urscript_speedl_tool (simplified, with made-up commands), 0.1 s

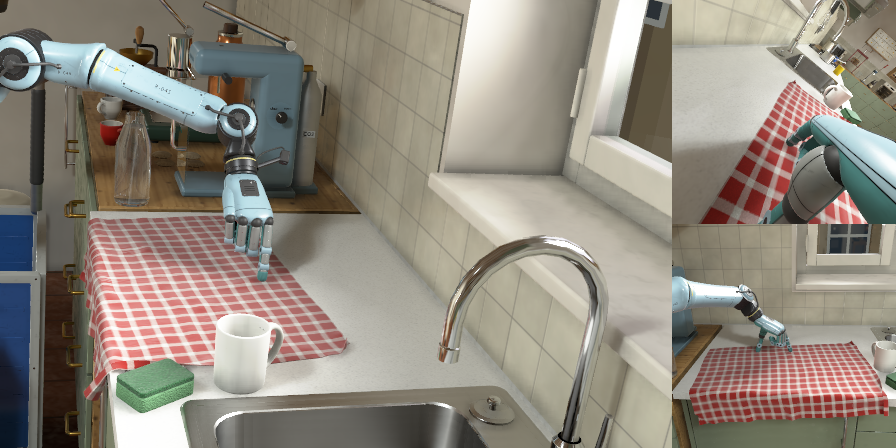R -82 693 1671, -1 100 1, 34 1 -94, 83, tips 18 -13 147, 19 123 148, 8 52 88, -12 48 79, -25 47 71. Camera 711, 4 34 94, 99 -11 0

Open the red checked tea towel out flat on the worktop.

speedl(in_tool([0.000, 0.000, 0.000, 0.00, 0.00, 0.00]), a=5)
rq_move(71)
set_thumb([0.000, 0.000, 0.000])
set_index([0.000, 0.000, 0.000])
set_middle([0.000, 0.000, 0.000])
set_ring([0.000, 0.000, 0.000])
set_little([0.000, 0.000, 0.000])
